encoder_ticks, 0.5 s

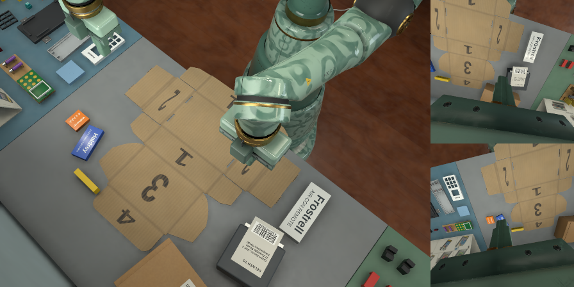R joints 59 18 -57 56 88 -109 64, 555 -190 300, 0 0 -100, -1 100 0, 0. L joints 45 0 -9 59 53 -130 55, 548 199 297, -1 0 -100, -1 100 0, 0. Torso joints 571. Base. Camera 791 317 935, -32 -26 -91, -65 76 1
2722,2250,1397,2688,3054,808,2777,0,2563,2043,1948,2714,2648,573,2674,0,571,0,0,2048

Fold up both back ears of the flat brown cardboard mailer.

2712,2249,1424,2703,3043,788,2787,0,2558,2024,1986,2729,2616,557,2662,0,534,0,0,2048
